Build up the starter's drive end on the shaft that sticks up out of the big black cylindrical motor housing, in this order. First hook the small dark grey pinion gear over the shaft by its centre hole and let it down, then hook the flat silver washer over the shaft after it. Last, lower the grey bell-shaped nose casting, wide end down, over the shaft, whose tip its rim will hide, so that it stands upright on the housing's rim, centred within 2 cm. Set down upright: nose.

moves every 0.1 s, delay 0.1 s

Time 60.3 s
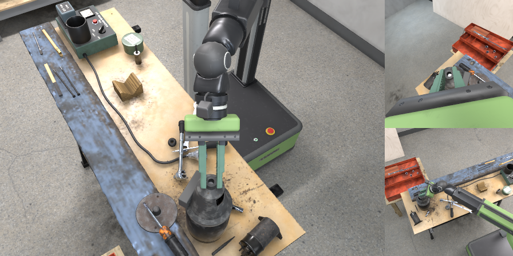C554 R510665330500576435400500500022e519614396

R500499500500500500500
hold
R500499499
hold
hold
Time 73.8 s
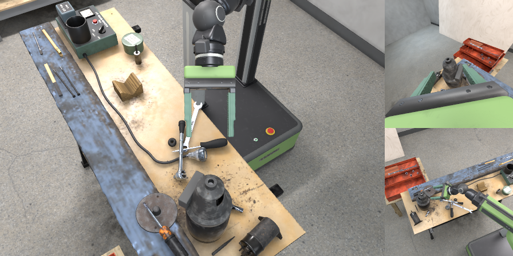C554 R509653354500557418400500500080e521614431

hold
hold
hold
hold
hold
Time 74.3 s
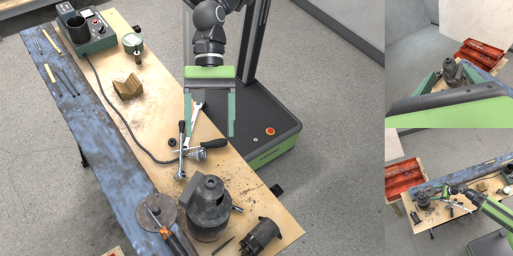C554 R509653354500557418400500500080e521614431

done
